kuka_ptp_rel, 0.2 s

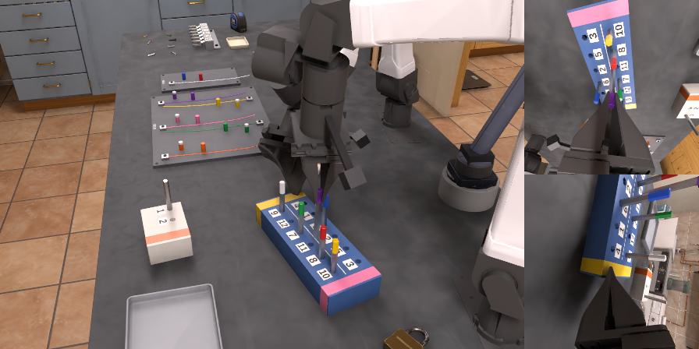R joints 37 10 140 -25 67 75, 321 31 48, 36 76 -53, 23 48 85, 0. L joints 31 0 100 74 83 -56, 300 171 137, 2 -16 -99, 100 4 1, 7. Camera 378 737 555, 1 -83 -56, -100 1 -2

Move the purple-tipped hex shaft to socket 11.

L: PTP_REL {A1 -0.53, A2 0.73, A3 0.53, A4 -1.86, A5 0.00, A6 0.27}
L: GRIP(0.0)
